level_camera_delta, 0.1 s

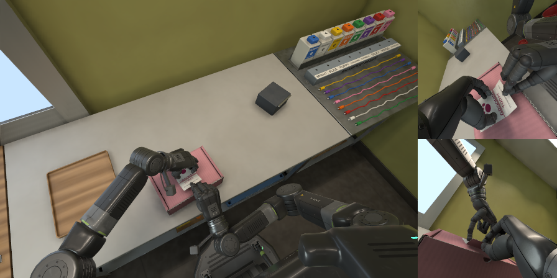R -27 759 239, -49 41 77, -6 -90 44, 0, tips 15 40 123, 17 49 124, 7 45 63, -10 43 56, -22 41 51. L -57 763 288, -1 100 -1, -84 -2 -54, 40, tips 15 -19 124, 24 -74 125, 6 -74 126, -10 -40 66, -22 -39 60. Base. Camera 859, 3 87 49, 100 -4 0

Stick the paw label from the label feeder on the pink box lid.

R500500500500500500500t506524490i506472482m500500500r500499500l501500501 L500507500500500500501t500500500i500500500m500500500r500499499l500500499 B500500500
